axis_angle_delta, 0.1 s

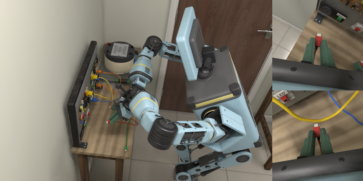R 585 8 117, 59 -14 -79, -24 -97 -1, 13. L 572 171 193, 60 18 -78, 29 -96 0, 13. Base. Camera 446 1060 1248, 2 -73 -68, -99 -9 7

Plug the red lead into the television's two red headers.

right position: 2.1 2.4 -0.6; rotation: -0.01 -0.01 1.00 7.4; gripper: 0.0
left position: 2.8 -0.6 0.6; rotation: 0.01 -0.07 -1.00 9.3; gripper: 0.0
base: 0.0 0.0 0.0
